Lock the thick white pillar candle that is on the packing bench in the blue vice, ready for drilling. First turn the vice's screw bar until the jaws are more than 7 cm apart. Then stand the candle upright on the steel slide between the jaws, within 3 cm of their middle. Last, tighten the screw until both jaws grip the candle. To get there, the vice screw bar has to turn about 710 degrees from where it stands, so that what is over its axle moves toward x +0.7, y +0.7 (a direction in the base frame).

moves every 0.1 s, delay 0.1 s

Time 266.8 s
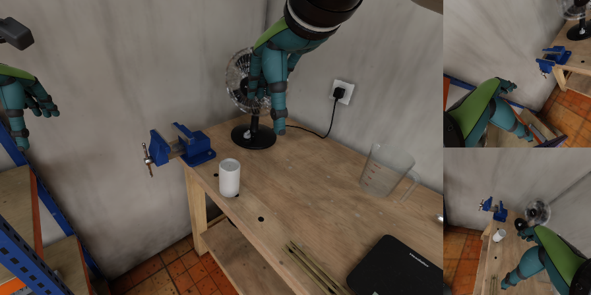C536 R513537332500600500483500598096t515488623i521606624m504606625r487607622l472604602e596518288 L410554343500600499518499402096t515512623i521394624m504394625r487393622l472396602e360522254

hold
L504500498502503500500
L510501496505507501500
L513503495508510501500
L514504496510512500500
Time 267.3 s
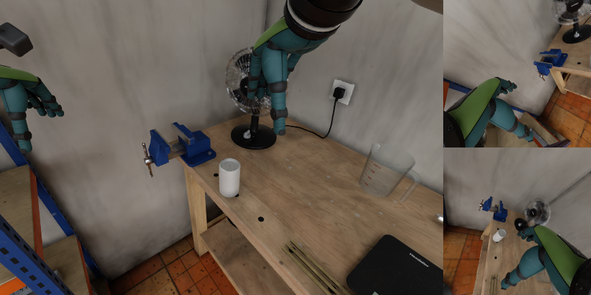C536 R513537332500600500483500598096t515488623i521606624m504606625r487607622l472604602e596518288 L413554342500600505511505401096t515512623i521394624m504394625r487393622l472396602e359525253

L514506499511513499500
L513508503512513499500
L512510506512511499500
L511510507511510499500
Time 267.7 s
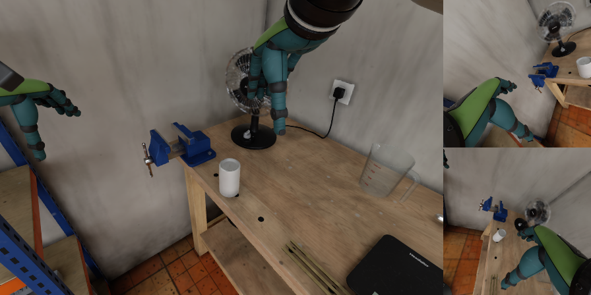C536 R513537332500600500483500598096t515488623i521606624m504606625r487607622l472604602e596518288 L419557343503598522492522403096t515512623i521394624m504394625r487393622l472396602e355543255

L511511508511509499500
L510513509511507498500
L508516510511506498500
L505517510512504497500
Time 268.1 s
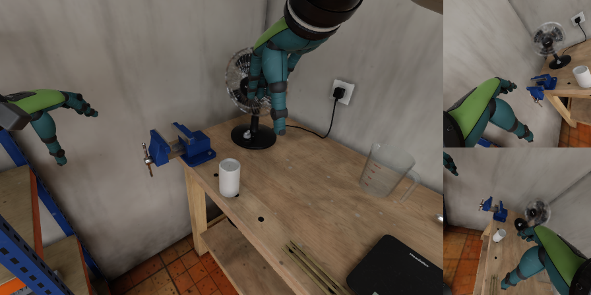C536 R513537332500600500483500598096t515488623i521606624m504606625r487607622l472604602e596518288 L424562347509592537481539410096t515512623i521394624m504394625r487393622l472396602e357570262

L504519510512503496500
L502522510512501495500
L499524510512499495500
L497526511512497494500
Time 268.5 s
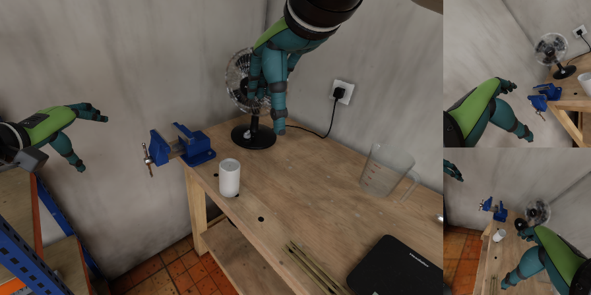C536 R513537332500600500483500598096t515488623i521606624m504606625r487607622l472604602e596518288 L426570353517583554481556419096t515512623i521394624m504394625r487393622l472396602e364594260

L496528512512495494500
L494530513511493493500
L491529516510492493500
L488529519509490493500
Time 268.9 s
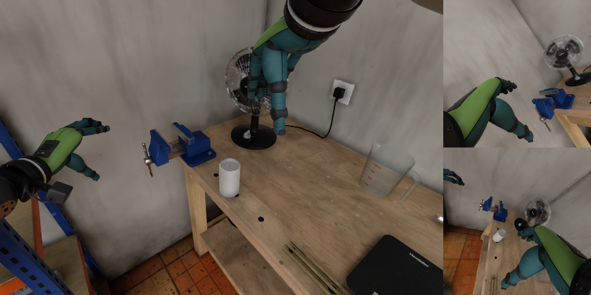C536 R513537332500600500483500598096t515488623i521606624m504606625r487607622l472604602e596518288 L423582359519570569494571429096t515512623i521394624m504394625r487393622l472396602e377615250

L485529524506487493500
L481530530504485492500
L477530537502483491500
L474531542499481490500
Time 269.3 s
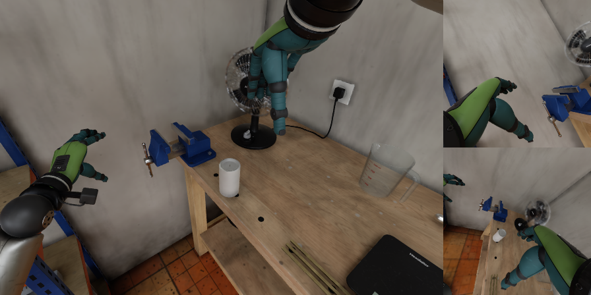C536 R513537332500600500483500598096t515488623i521606624m504606625r487607622l472604602e596518288 L415594371512562578516576437096t515512623i521394624m504394625r487393622l472396602e396630249

L474528545494481488500
L474526547490481485500
L477523544488482483500
L483521537487484481500e525486548
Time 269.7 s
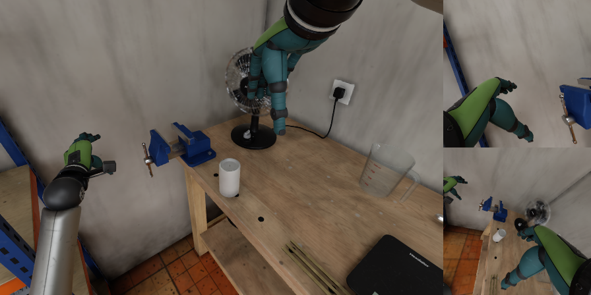C536 R513537332500600500483500598096t515488623i521606624m504606625r487607622l472604602e596518288 L404606391504568573548563439096t515512623i521394624m504394625r487393622l472396602e418636266

L490519529487487480500e512484539
L496518521488488478500e505484531
L503520515489489476500e505487524
L507521510490491476500e507489519
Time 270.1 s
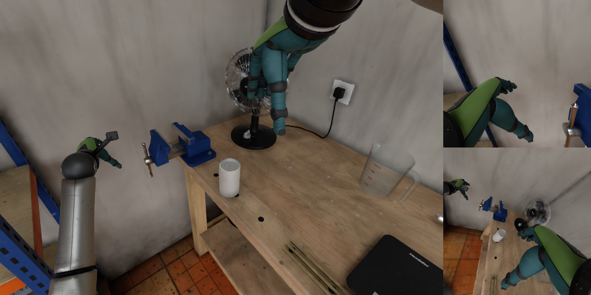C536 R513537332500600500483500598096t515488623i521606624m504606625r487607622l472604602e596518288 L401616402515578561575531442096t515512623i521394624m504394625r487393622l472396602e426629283

L511520506492492476500e503492513
L513520504492493475500e501493510
L514521502493494474500e497494507
L515520502494495474500e501496505
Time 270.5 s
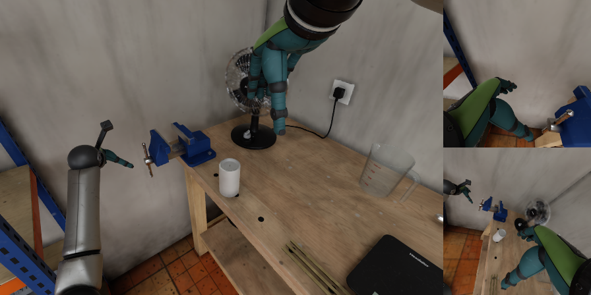C536 R513537332500600500483500598096t515488623i521606624m504606625r487607622l472604602e596518288 L406625405538575554586492449096t515512623i521394624m504394625r487393622l472396602e427625290

L514517501495496475500e501497504
L514514501496497477500e497498502
L511512501497497480500e500499501
L509509501498497483500e505499502
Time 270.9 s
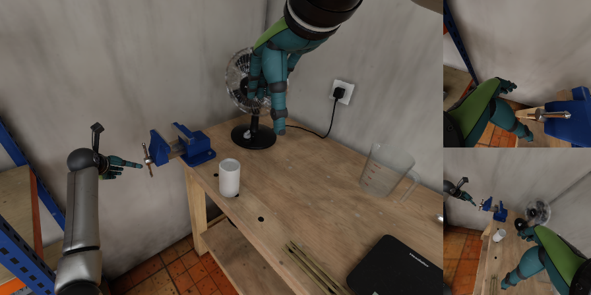C536 R513537332500600500483500598096t515488623i521606624m504606625r487607622l472604602e596518288 L413632405561560552579458456096t515512623i521394624m504394625r487393622l472396602e427624292

L508505502499498486500e504499502
L506503502500499490500e499499501
L502501501500499494500e497500500
hold
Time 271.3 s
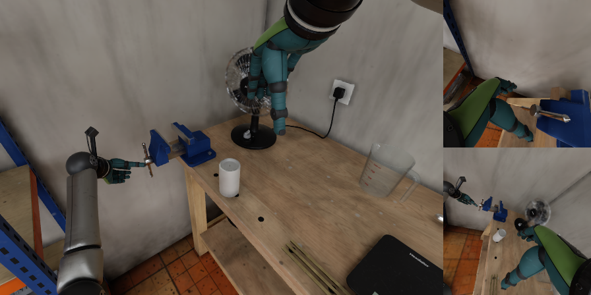C536 R513537332500600500483500598096t515488623i521606624m504606625r487607622l472604602e596518288 L417633406569548553571443459096t515512623i521394624m504394625r487393622l472396602e428624292

L500500500
L500500500500500500500
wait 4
L505495506
L509491512
L511489516
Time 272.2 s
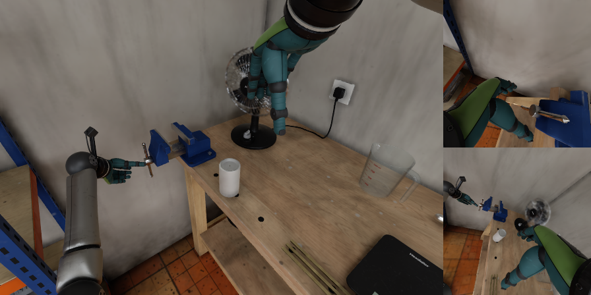C536 R513537332500600500483500598096t515488623i521606624m504606625r487607622l472604602e596518288 L418633407570548554571442459096t515512623i521394624m504394625r487393622l472396602e428623293

L510491518
L505491519
L498491518
L490493520
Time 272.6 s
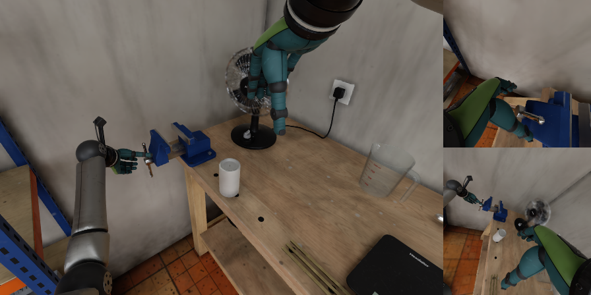C536 R513537332500600500483500598096t515488623i521606624m504606625r487607622l472604602e596518288 L421628415570548553571442459096t515512623i521394624m504394625r487393622l472396602e429618300

L484497524
L480505528
L479514529t506495502
L482524524t507493503
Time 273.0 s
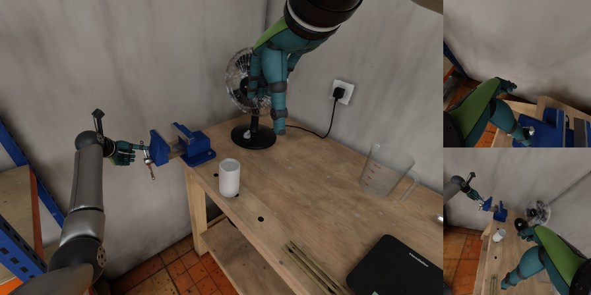C536 R513537332500600500483500598096t515488623i521606624m504606625r487607622l472604602e596518288 L415628425570547553570442458096t510518621i521394624m504394625r487393622l472396602e425608308

L487533517t508491504
L494539506t506490504
L501541497t503488504
L508539487t500488504
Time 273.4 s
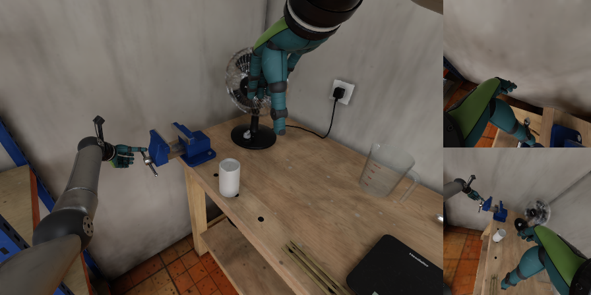C536 R513537332500600500483500598096t515488623i521606624m504606625r487607622l472604602e596518288 L409640432570547554570442459096t519518621i521394624m504394625r487393622l472396602e420596314

L514534479t496489503
L519525472t493491502
L523515467t492495501
L523501466t489500500e514543462
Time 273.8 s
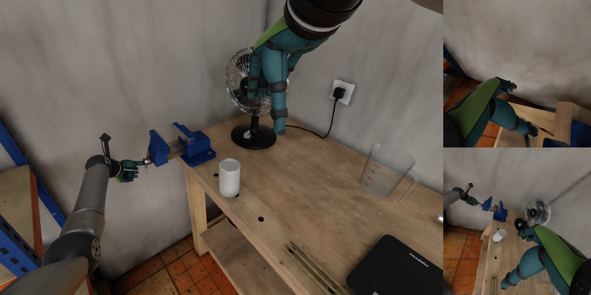C536 R513537332500600500483500598096t515488623i521606624m504606625r487607622l472604602e596518288 L414652425570547554571442460096t526505625i521394624m504394625r487393622l472396602e425609306

L522488467t487506499e505535464
L519476473t485511497e502524473
L515467481t487516495
L509460491t491519494
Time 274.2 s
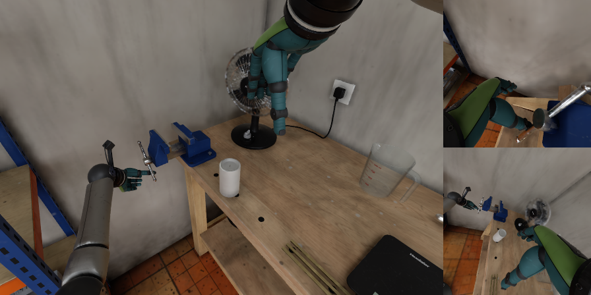C536 R513537332500600500483500598096t515488623i521606624m504606625r487607622l472604602e596518287 L422649412569548554571442460087t516496627i521394624m504394625r487393622l472396602e428623293

L502458500t498522493
L494459511t504521494
L488465520t510518495
L482475527t514515496
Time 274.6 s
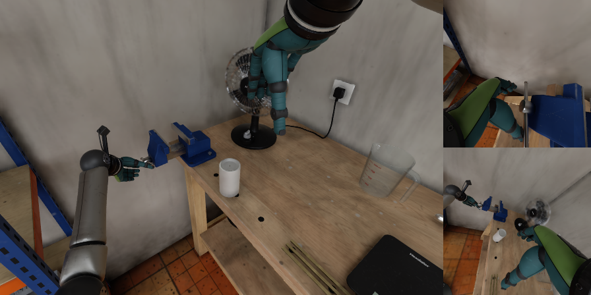C536 R513537332500600500483500598096t515488623i521606624m504606625r487607622l472604602e596518288 L422633411570548553571443459096t500509621i521394624m504394625r487393622l472396602e427621295

L479485531t517510498
L479498532t519504501
L481510531t519498504
L485522525t519494505
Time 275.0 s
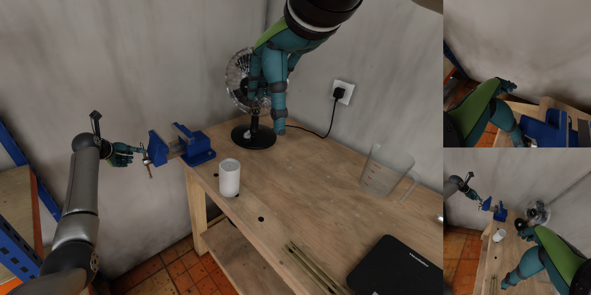C536 R513537332500600500483500598096t515488623i521606624m504606625r487607622l472604602e596518288 L413628424570547553570443458096t503525615i521394624m504394625r487393622l472396602e422609307

L490532518t518490506
L496538508t513485507
L502540498499499500500t508485506
L509538487t502486505
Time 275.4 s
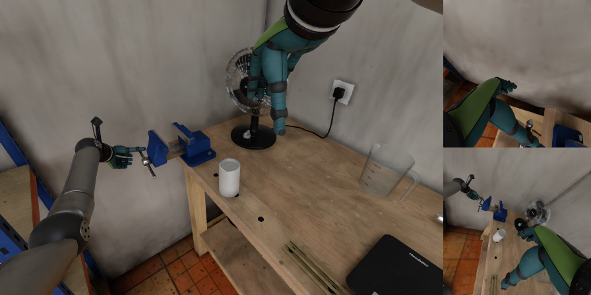C536 R513537332500600500483500598096t515488623i521606624m504606625r487607622l472604602e596518288 L408640431570547554570442458096t525521619i521394624m504394625r487393622l472396602e419597313

L515534478t496486505
L520525472t491489504
L523514467t485493503
L524500466500500501500t486499501
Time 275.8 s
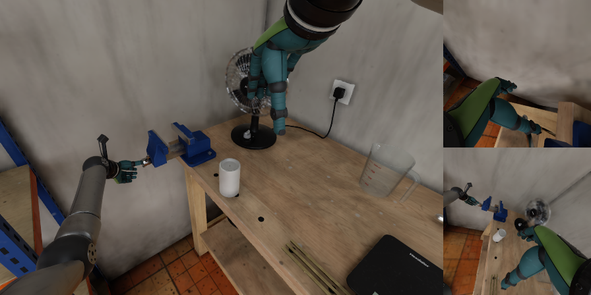C536 R513537332500600500483500598096t515488623i521606624m504606625r487607622l472604602e596518288 L413652424570547554570442459096t534505624i521394624m504394625r487393622l472396602e422610305

L523487468t484505499
L519475473t484511497
L515466480t484517496
L508459491t487522494
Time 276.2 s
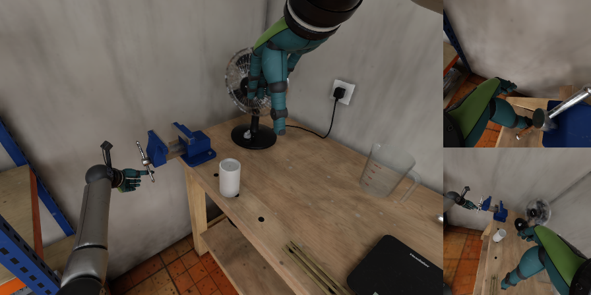C536 R513537332500600500483500598096t515488623i521606624m504606625r487607622l472604602e596518287 L421649411569548554571442460083t520492627i521394624m504394625r487393622l472396602e428624292

L502458501t494524493
L495461511t501523493
L491468516t507519495
L489476518t512515497
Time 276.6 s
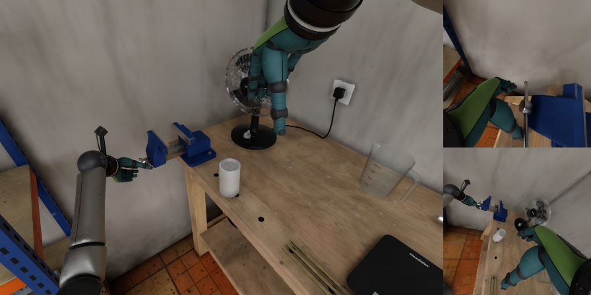C536 R513537332500600500483500598096t515488623i521606624m504606625r487607622l472604602e596518288 L421633411570548553571443459096t500507621i521394624m504394625r487393622l472396602e428622295

L489484516500499499500t515509499
L491491504t517504501
L491497492t516499502
L486501483t511496503
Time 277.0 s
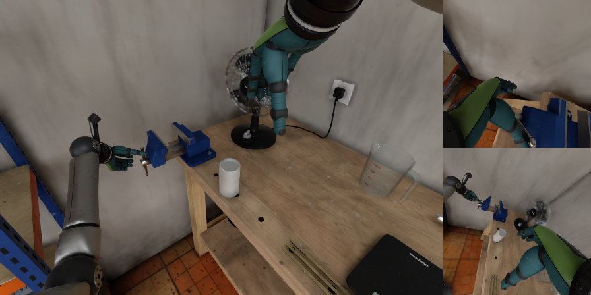C536 R513537332500600500483500598096t515488623i521606624m504606625r487607622l472604602e596518288 L416627416570547554570442458096t509521618i521394624m504394625r487393622l472396602e425616300

L483502480t502493504e488511485
L489501487t498493503
L496500495t496495502
hold
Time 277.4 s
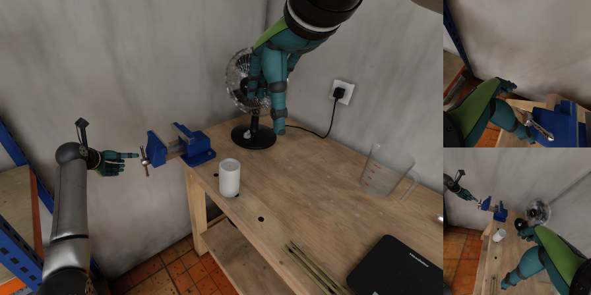C536 R513537332500600500483500598096t515488623i521606624m504606625r487607622l472604602e596518288 L411627409570547554571442459096t518514622i521394624m504394625r487393622l472396602e421620296

hold
L502499489499499501500t499498501i500502501m500502500r500502500l500501501
L506498476499499503500
L513494466499499505500
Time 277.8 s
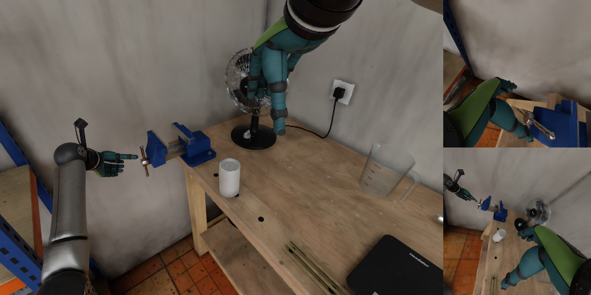C536 R513537332500600500483500598096t515488623i521606624m504606625r487607622l472604602e596518287 L411627407569548554571442460096t515512623i521395624m504394625r487393622l472396602e421621294

L520491461498500506500
L530488460498501508500
L537485463499503509500
L543482469499505510500
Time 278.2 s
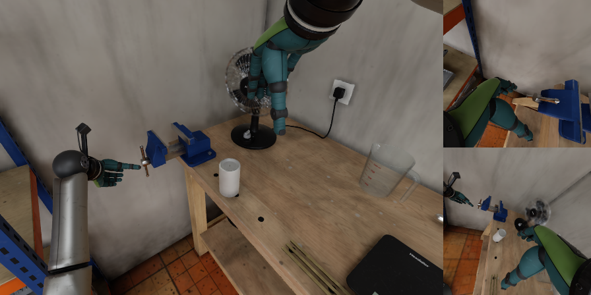C536 R513537332500600500483500598096t515488623i521606624m504606625r487607622l472604602e596518288 L419624391564556553577449462096t515511623i521396625m504396625r488395622l472397603e425629283

L546481475499506511500e499503494
L548481480499507512500e491498501
L549481484499508512500e499495508
L553480488499509512500e509493515
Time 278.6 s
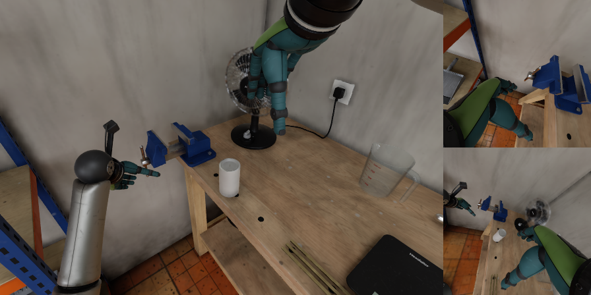C536 R513537332500600500483500598096t515488623i521606624m504606625r487607622l472604602e596518288 L439617379557567548581461456096t515511623i521396625m504396625r488395622l472397603e426632280

L554480492500510512500e514491519
L554481495501510512500e509486524
L553482499501510511500e505482527
L553483503501511512500e510479530
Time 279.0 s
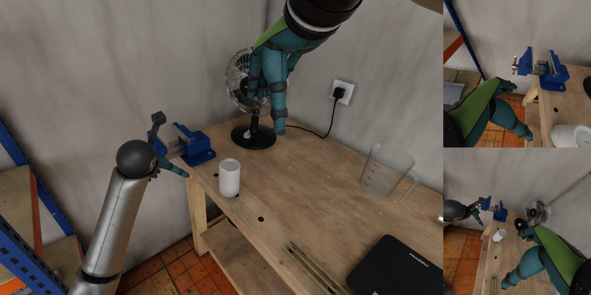C536 R513537332500600500483500598096t515488623i521606624m504606625r487607622l472604602e596518288 L462609374550577541580477445096t515511623i521396625m504396625r488395622l472397603e430627288

L552485507501512512500e509475531
L549488511502512511500e509475529
L542491514503511509500e506474526
L532495514502509507500e505479519
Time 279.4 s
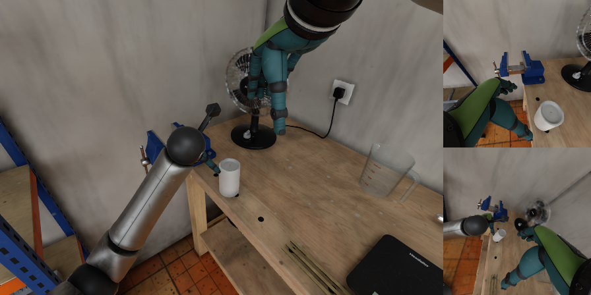C536 R513537332500600500483500598096t515488623i521606624m504606625r487607622l472604602e596518288 L484603377541584535573493432096t515511623i521396625m504396625r488395622l472397603e434617301

L521498512502507505500e506487512
L511499507
hold
L500500501
